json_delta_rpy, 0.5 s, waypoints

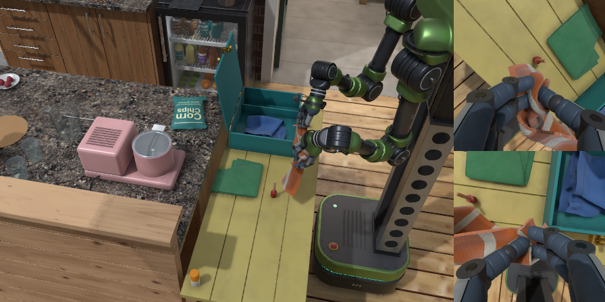R 412 112 260, 31 0 -95, 20 -98 6, 0, tips 0 -8 144, 12 6 147, -12 8 146. L 403 332 258, 30 0 -95, 67 -71 21, 0, tips 0 15 144, 12 -2 146, -12 -1 146. Base. Camera 437 1481 1472, 14 -68 -72, -98 -20 -1

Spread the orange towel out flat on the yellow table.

{"right": {"position": {"x": -0.6, "y": 0.6, "z": 45.6}, "rotation": {"roll": 0.0, "pitch": 0.0, "yaw": -0.1}, "thumb": {"thumb_x": 0.0, "thumb_y": 25.1, "thumb_z": -15.7}, "index": {"index_x": 0.0, "index_y": -22.4, "index_z": -12.0}, "middle": {"middle_x": 0.0, "middle_y": -21.0, "middle_z": -10.6}}, "left": {"position": {"x": -0.5, "y": 0.6, "z": 46.0}, "rotation": {"roll": 0.0, "pitch": -0.1, "yaw": -0.1}, "thumb": {"thumb_x": 0.0, "thumb_y": -24.8, "thumb_z": -12.8}, "index": {"index_x": 0.0, "index_y": 19.2, "index_z": -10.9}, "middle": {"middle_x": 0.0, "middle_y": 20.0, "middle_z": -11.6}}, "base": {"forward": 0.0, "left": -0.2, "turn_left": 0.0}}
